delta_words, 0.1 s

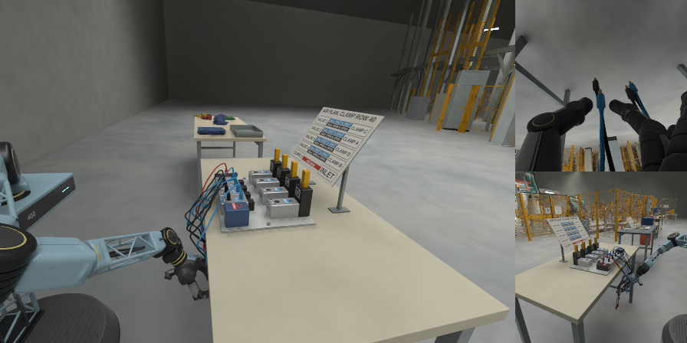R -152 749 734, 55 83 12, 0 -14 99, 27, tips 0 -26 176, 30 125 157, 0 24 178, -30 124 158. Base. Camera 1309, 2 32 95, 100 -5 0

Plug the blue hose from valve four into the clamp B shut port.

R right 0 close 9t500504500i500500501m500495500r500501499 B500500500
